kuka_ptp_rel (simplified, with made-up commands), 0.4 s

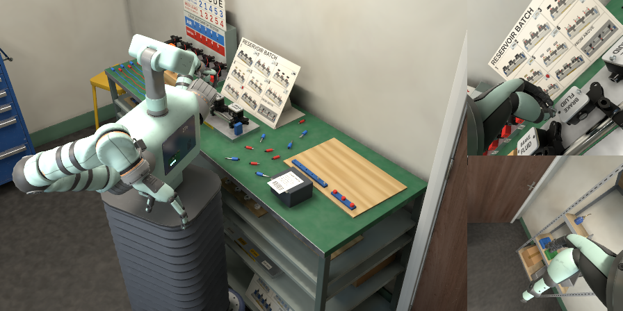R joints 44 126 -10 98 150 -94 42, 353 -433 505, 0 0 -100, 100 0 0, 81, tips 13 -10 103, 18 89 104, 3 90 105. L joints -33 18 113 97 90 -113 6, -204 667 138, 0 6 -100, -38 -92 -5, 3, tips 12 -32 105, 20 -49 105, 6 -46 105. Torso joints 310. Base. Camera 901 -1059 1284, -40 69 -60, 88 48 -4

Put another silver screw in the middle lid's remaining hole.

R: PTP_REL {A1 0.04, A2 -0.01, A3 -0.05, A4 -0.01, A5 0.00, A6 0.00, A7 -0.02}
L: PTP_REL {A1 -0.38, A2 0.34, A3 -1.10, A4 -0.77, A5 -0.41, A6 -0.58, A7 0.14}
L: GRIP(1.2)
